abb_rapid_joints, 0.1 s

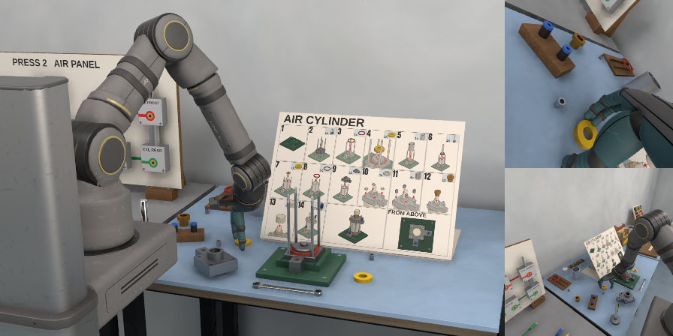R joints 11 44 -22 118 97 45 -143, 436 -118 816, 1 1 -100, 87 49 1, 51, tips 13 7 104, 18 71 105, 3 71 104. Torso joints 583. Base. Camera -976 -688 1414, 90 34 -27, 35 -94 -2
MoveAbsJ [11.1,43.9,-22.3,117.5,97.1,45.3,-142.6], vmax, fine, tool0;
g_MoveTo 51.2;
Set_thumb [12.7,7.3,104.5];
Set_index [17.7,71.5,105.1];
Set_middle [3.1,70.8,103.7];
Set_torso [582.9];
Set_base [0.0,0.0,0.0];

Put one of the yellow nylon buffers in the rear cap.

MoveAbsJ [10.8,43.6,-22.6,117.6,95.9,44.8,-141.2], vmax, fine, tool0;
g_MoveTo 52.4;
Set_thumb [12.8,7.4,104.5];
Set_index [17.8,71.2,105.4];
Set_middle [3.1,72.4,105.4];
Set_base [-0.1,-0.1,0.0];
